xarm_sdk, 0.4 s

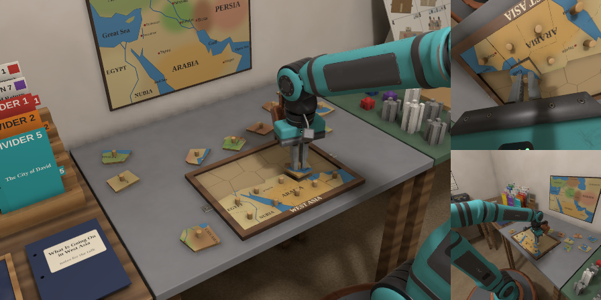R 370 176 43, 0 0 -100, -19 98 0, 10. Camera -534 419 702, 83 -6 -55, -11 -99 -6
arm.set_servo_cartesian([370.2, 176.2, 42.5, -179.8, -0.2, -169.1])
arm.set_gripper_position(81)

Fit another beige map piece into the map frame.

arm.set_servo_cartesian([369.7, 176.9, 39.7, -179.9, -0.2, -169.1])
arm.set_gripper_position(3)
